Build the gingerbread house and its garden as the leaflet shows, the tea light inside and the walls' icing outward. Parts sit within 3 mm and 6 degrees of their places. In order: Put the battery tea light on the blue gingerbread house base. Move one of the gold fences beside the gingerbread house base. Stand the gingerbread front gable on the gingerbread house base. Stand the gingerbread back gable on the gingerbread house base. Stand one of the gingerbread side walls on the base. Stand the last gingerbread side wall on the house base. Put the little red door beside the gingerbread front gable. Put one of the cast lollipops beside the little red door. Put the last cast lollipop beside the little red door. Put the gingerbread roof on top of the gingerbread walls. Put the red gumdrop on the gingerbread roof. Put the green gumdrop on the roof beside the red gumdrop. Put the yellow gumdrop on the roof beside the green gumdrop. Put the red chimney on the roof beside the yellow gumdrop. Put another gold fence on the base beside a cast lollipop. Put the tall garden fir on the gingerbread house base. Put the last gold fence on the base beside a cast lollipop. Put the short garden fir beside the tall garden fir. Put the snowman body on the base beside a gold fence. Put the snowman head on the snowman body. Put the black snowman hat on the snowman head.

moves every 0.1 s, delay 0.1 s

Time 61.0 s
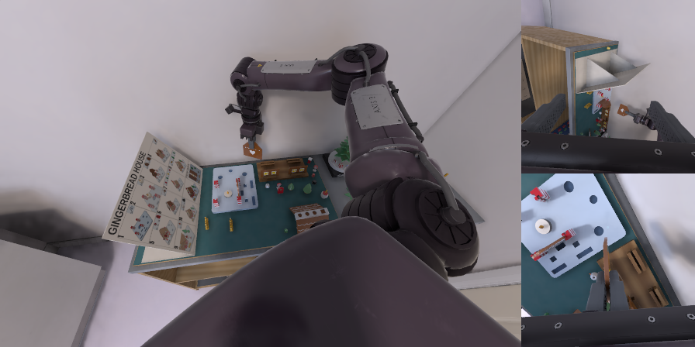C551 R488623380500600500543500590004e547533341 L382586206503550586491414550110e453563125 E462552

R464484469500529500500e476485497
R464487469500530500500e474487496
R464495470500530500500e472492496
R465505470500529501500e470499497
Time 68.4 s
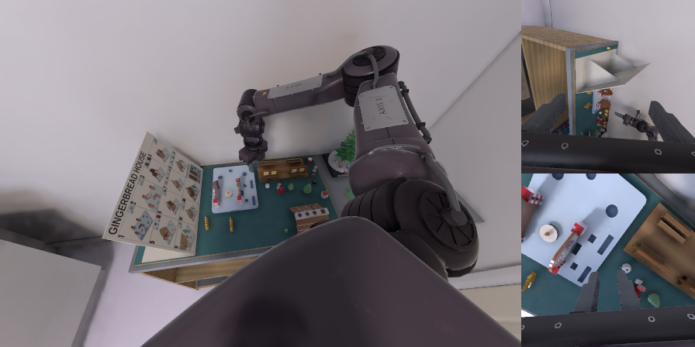C551 R497640367499600500564501577023e559538341 L382586206504550587490414550110e453563125 E462552

R552507518500475500500e533512490
R552507518500476500500e529511489
R552508517501476500500e526508488
R551508516501476500500e524509488
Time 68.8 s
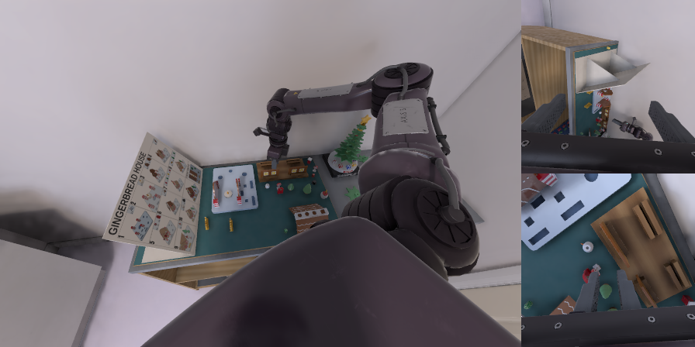C551 R523644376500600499527501596023e577544334 L382586206503550587490414550110e452564125 E462552

R549507517500476500500e519509490
R545511514500479499500
R534515510500484499500
R520516506501490500500
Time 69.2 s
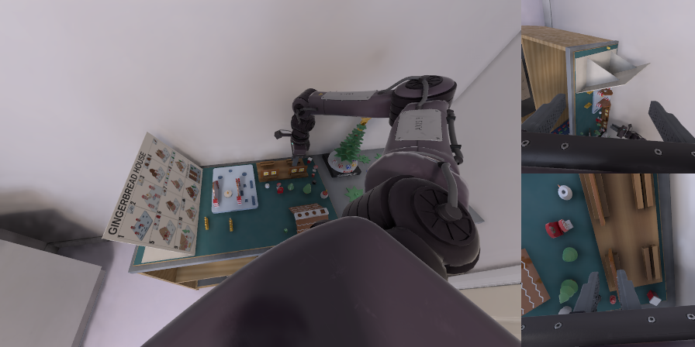C551 R543649383500600499494501600023e583547331 L382586206503550586491414550110e452563125 E462552

R509513503501495500500
R503508500e498506501
R500503499
hold
